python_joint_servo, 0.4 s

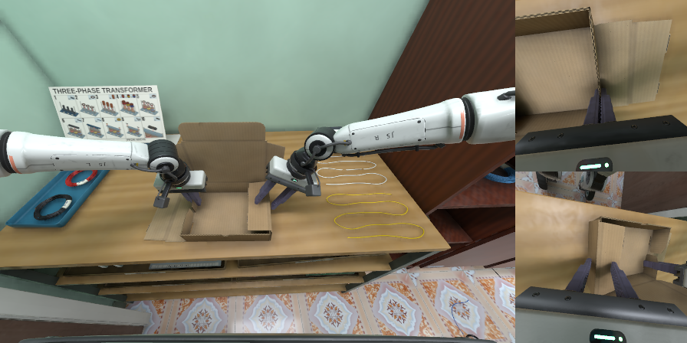R joints 104 28 -124 100 -65 38 -121, 448 -27 66, 0 44 -90, 6 90 43, 47. L joints 96 43 -120 104 -103 60 -111, 482 215 17, 18 1 -98, -4 100 0, 2. Torso joints 402. Base. Head 0 47. Camera 147 0 531, 68 0 -73, 0 -100 0
right.servo_j([1.811, 0.488, -2.172, 1.749, -1.138, 0.666, -2.110])
right.gripper.move(0.047)
left.servo_j([1.675, 0.747, -2.088, 1.823, -1.794, 1.047, -1.946])
left.gripper.move(0.002)
torso.move(0.402)
base.move(0.000, 0.000, 0.000)
head.move(0.001, 0.822)

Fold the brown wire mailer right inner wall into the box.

right.servo_j([1.856, 0.127, -2.241, 1.579, -1.222, 0.952, -1.915])
right.gripper.move(0.038)
left.servo_j([1.659, 0.741, -2.096, 1.813, -1.808, 1.033, -1.938])
left.gripper.move(0.000)
torso.move(0.400)
head.move(0.002, 0.819)
